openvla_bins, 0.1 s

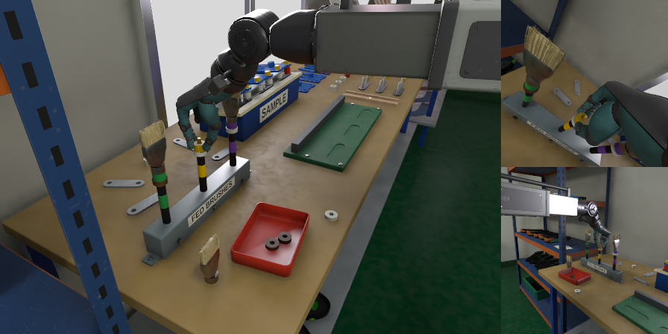R -96 -46 673, 0 85 52, -87 -26 42, 15, tips 15 33 122, 23 62 123, 6 63 122, -8 29 65, -17 31 57. Camera 480, 0 -85 -53

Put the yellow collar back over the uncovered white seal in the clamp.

128 128 128 128 128 128 0 127 121 130 129 132 129 128 132 130 128 128 129 128 128 128
